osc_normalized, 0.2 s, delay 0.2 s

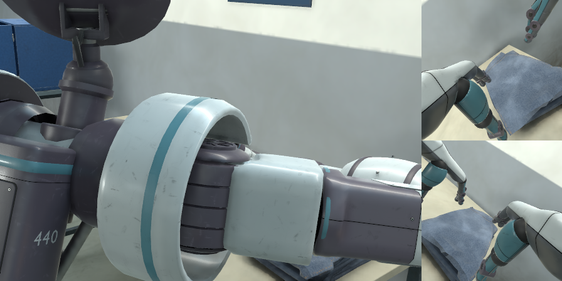R 605 -266 207, 34 -4 -94, 93 -12 34, 119, tips 22 -14 152, 30 130 154, 6 130 155. L 706 -89 177, 9 -6 -99, -84 54 -11, 119, tips 21 14 152, 30 -130 153, 6 -130 154. Base. Camera -403 -426 733, 86 39 -32, 42 -91 3

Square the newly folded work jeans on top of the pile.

[0.014, -0.065, 0.103, 0.003, 0.093, -0.020, -1.00, 0.000, 0.000, 0.000, 0.000, 0.000, 0.000, 0.000, 0.000, 0.000, 0.013, 0.058, 0.098, 0.012, 0.022, 0.027, -1.00, 0.000, 0.000, 0.000, 0.000, 0.000, 0.000, 0.000, 0.000, 0.000, 0.000, 0.000, 0.000]
